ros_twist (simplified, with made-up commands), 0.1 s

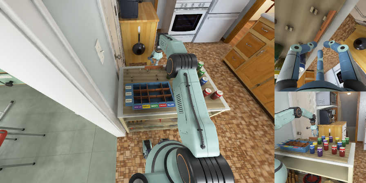R 722 -12 91, 18 0 -98, 98 0 18, 22, tips 0 -19 146, 17 9 147, -16 9 147. Base. Head -4 58. Camera 41 205 684, 53 -4 -85, -7 -100 0

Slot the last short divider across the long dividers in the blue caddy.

twist: {linear: {x: 0.001, y: 0.000, z: -0.110}, angular: {x: 0.00, y: 0.00, z: 0.00}}
gripper: {position: 0.022}
thumb: {thumb_x: 0.000, thumb_y: 0.000, thumb_z: 0.000}
index: {index_x: 0.000, index_y: 0.000, index_z: 0.000}
middle: {middle_x: 0.000, middle_y: 0.000, middle_z: 0.000}
cmd_vel: {linear: {x: 0.000, y: 0.000}, angular: {z: 0.00}}
head: {pan: 0.00, tilt: 0.00}
